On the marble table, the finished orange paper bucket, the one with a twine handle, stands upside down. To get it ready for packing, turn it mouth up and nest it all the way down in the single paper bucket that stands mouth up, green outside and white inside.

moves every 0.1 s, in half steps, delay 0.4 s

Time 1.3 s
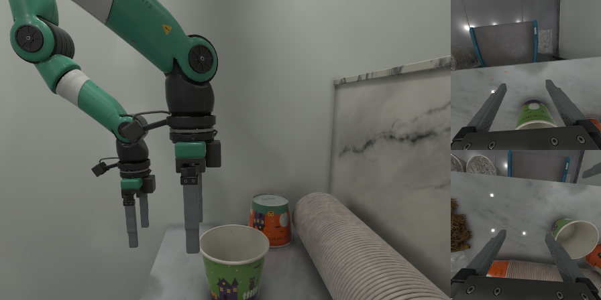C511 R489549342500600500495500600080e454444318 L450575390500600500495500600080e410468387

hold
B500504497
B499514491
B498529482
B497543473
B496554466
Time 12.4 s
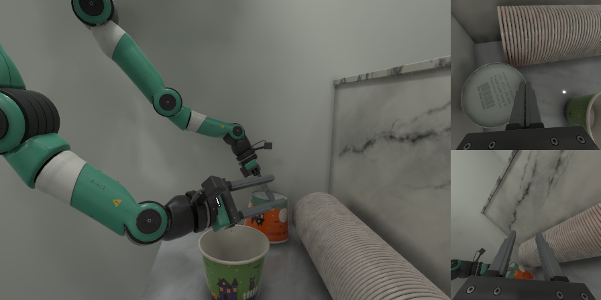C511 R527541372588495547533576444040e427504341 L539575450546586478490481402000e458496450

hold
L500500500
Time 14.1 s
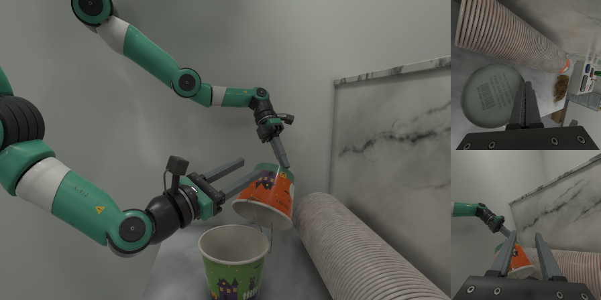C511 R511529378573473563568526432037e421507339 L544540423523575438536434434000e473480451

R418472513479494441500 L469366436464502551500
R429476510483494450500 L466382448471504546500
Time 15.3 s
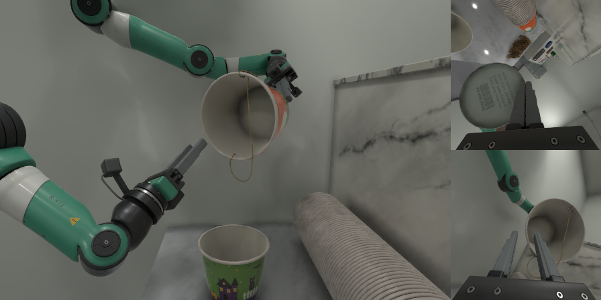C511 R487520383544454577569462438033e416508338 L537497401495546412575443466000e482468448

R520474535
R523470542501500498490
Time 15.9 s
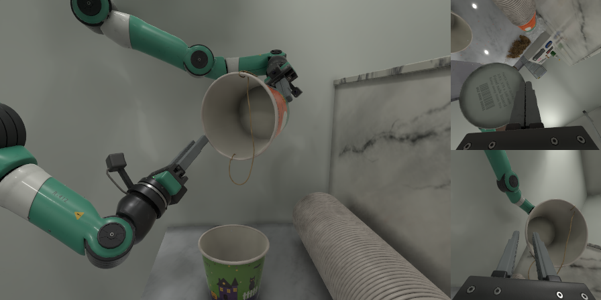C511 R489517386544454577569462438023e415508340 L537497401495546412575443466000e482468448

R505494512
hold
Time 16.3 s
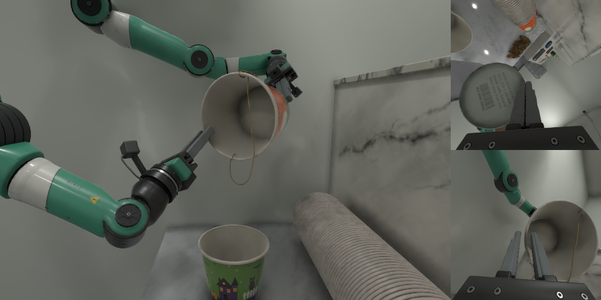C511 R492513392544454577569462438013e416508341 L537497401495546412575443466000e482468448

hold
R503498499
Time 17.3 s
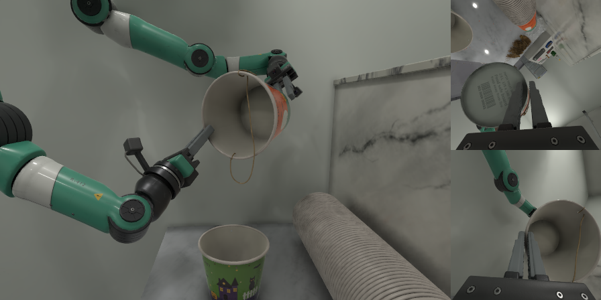C511 R492513393543453577569462438006e416508341 L537496402494546412575444465016e482466450

R439512572463450489500 L499488522
R434524569457448491500 L500494509
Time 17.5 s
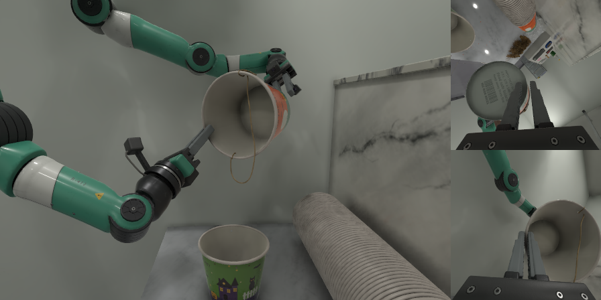C511 R491513394541454579570461441006e416508342 L537494407494546412575444466016e483463453

R438536557451450494500
R443546547448454495500
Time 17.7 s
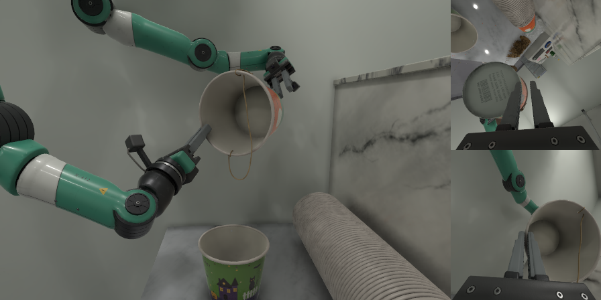C511 R488512399532458585575456450006e418508342 L538491412494546411575443466016e483460455

R454556532443460497500
R460562520440464498500
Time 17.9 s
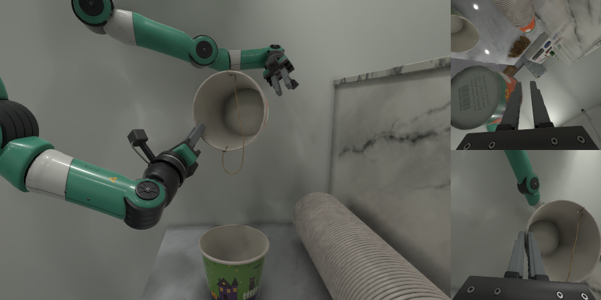C511 R483513405519467592579450466006e419507342 L538490414494546412575443466016e484459456

R472566506437470498500
R481568492435474499500
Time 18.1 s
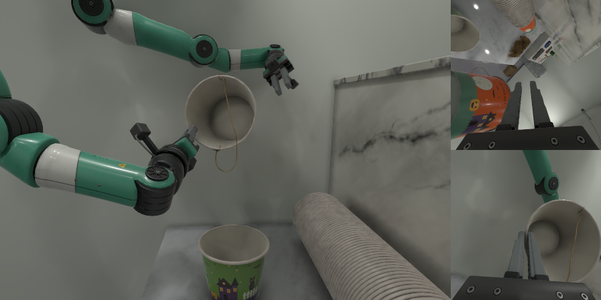C511 R478516410505479598582445484006e421506343 L538490414494546412575444466016e484459456

R494568481432482500500
R505566469432488500500
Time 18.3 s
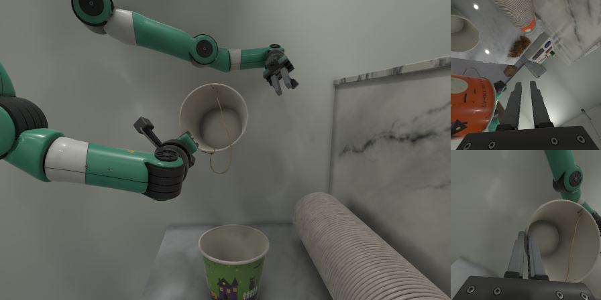C511 R474521412493495600582443503006e423506343 L538490414494546412575444466016e484459456

R516562457430496499500
R526556446430502499500
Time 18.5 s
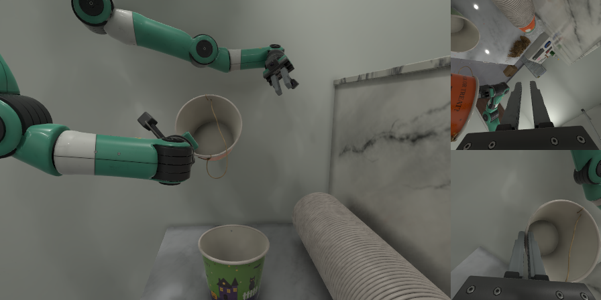C511 R472526413485513598581445520006e424505344 L538490414494546412575444466016e484459456

R536548437431508497500
R544538430433514498500
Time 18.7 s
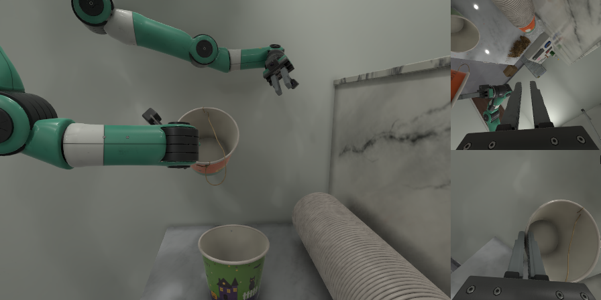C511 R471532411479531593579450534006e426504345 L538490414494546412575444466016e484459456

R549528424434520497500
R553518422438526494500
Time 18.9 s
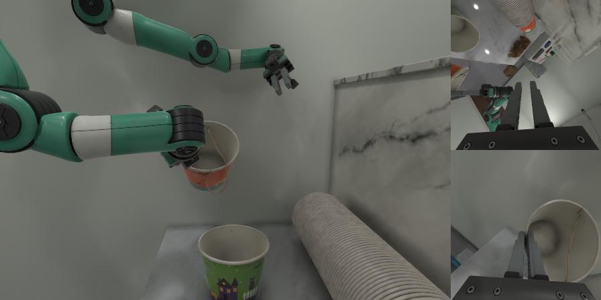C511 R472537408478548585579458545006e428503345 L538490414494546412575444466016e484459456

R547508428446526494500
R541502440458524494500
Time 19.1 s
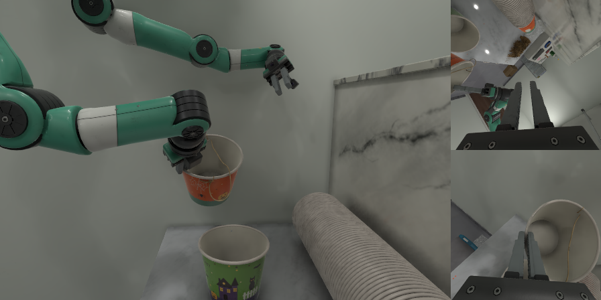C511 R475541403480564574580466550006e430502346 L538490414494546412575444466016e484459456

R526498459472516497500
hold
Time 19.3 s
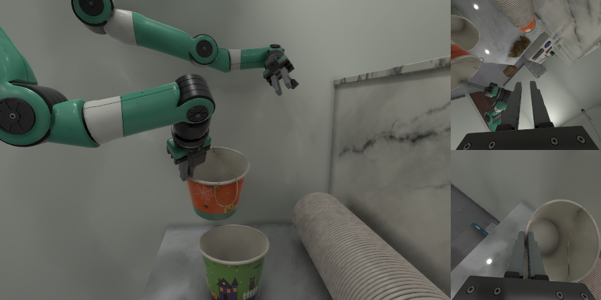C511 R479543397485577562582475551006e431502347 L538490414494546412575444466016e484459456

hold
hold
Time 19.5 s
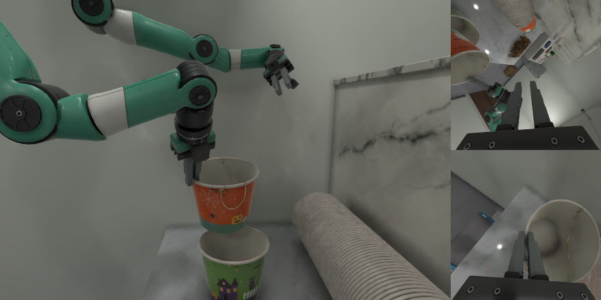C511 R483544391491586551586481548006e432501348 L538490414494546412575444466016e484459456

hold
hold
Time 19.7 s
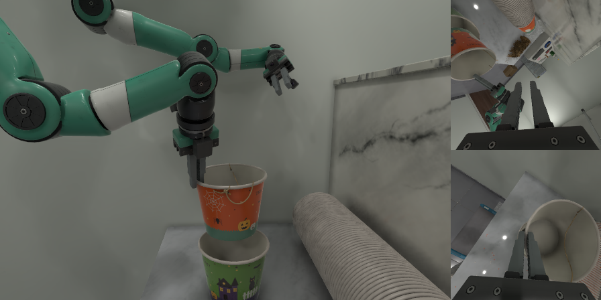C511 R485544387494590544588484545006e433501348 L538490414494546412575444466016e484459456

hold
R502524501502500501500 L500500500500500500540
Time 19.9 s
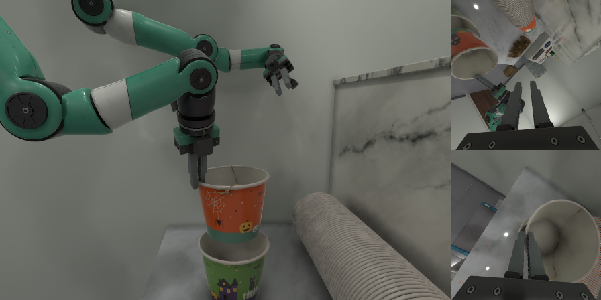C511 R486543387494590543588484545006e433500348 L538490414494546412575444466016e484459456

R502550501501500503500 L500500500500500500540
R504582502501500507500 L500500500500500500540
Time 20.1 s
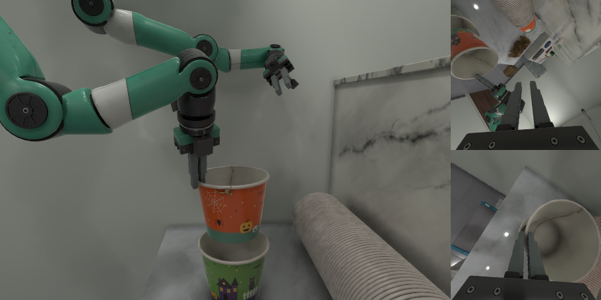C511 R486543387494590543588484545006e433500348 L538490414494546412575444466016e484459456

R504600502501500507500 L500500500500500500540
R504612502 L500500500500500500540
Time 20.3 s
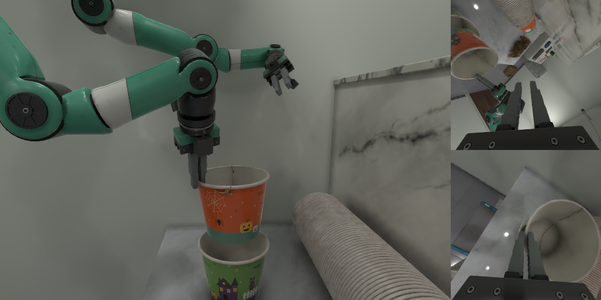C511 R486543387494590543588484545006e433500348 L538490414494546412575444466016e484459456

R500616500 L500500500500500500531
R498610499
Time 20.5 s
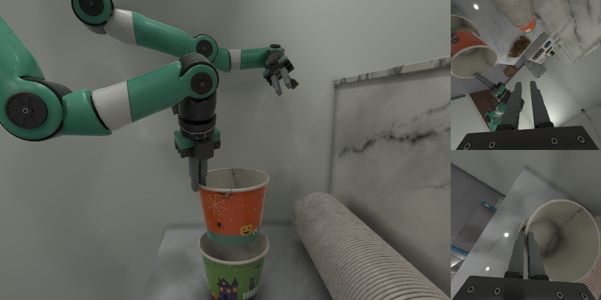C511 R486548387493590544588485545006e433500348 L538490414494546412575444466027e484459456

R500596500
R500574500
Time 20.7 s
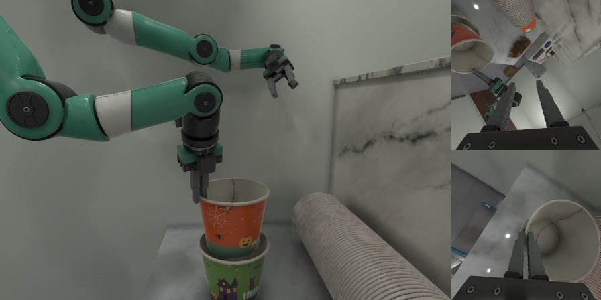C511 R486556387490589544589488545006e434500348 L538490414494546412575444466056e484459456

R500554500
R500536500
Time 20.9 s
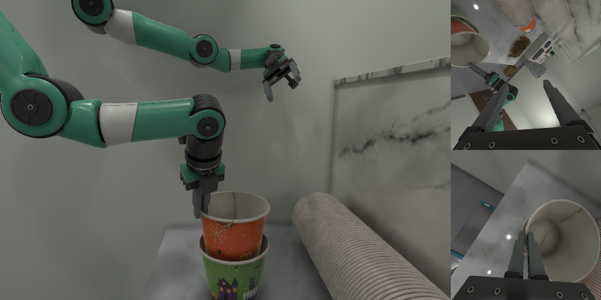C511 R486566387490589544589488545006e436499348 L538490414494546412575444466080e484459456

R500526500
hold
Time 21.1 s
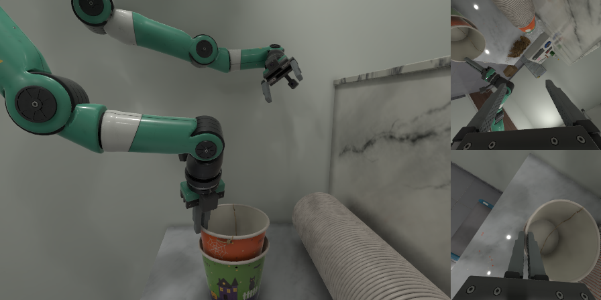C511 R486574387490589544589488545006e438497349 L538490414494546412575444466080e484459456

R500508500
hold
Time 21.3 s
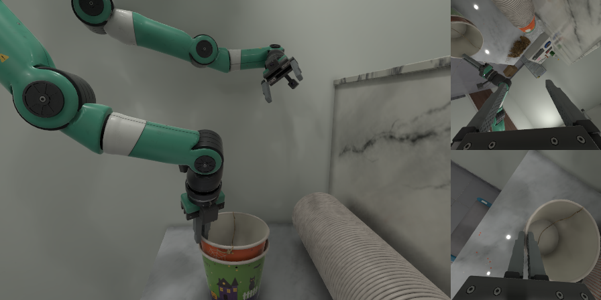C511 R486578387490589544589488545006e440496349 L538490414494546412575444466080e484459456

hold
hold
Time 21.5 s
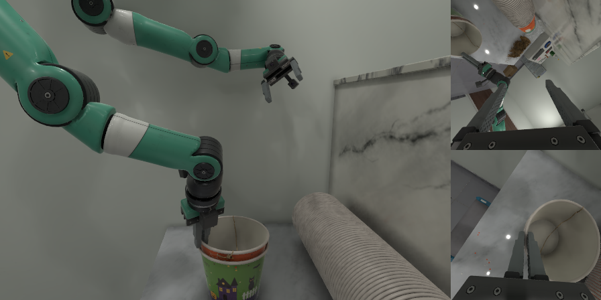C511 R486580387490589544589488545006e441495349 L538490414494546412575444466080e484459456

hold
hold
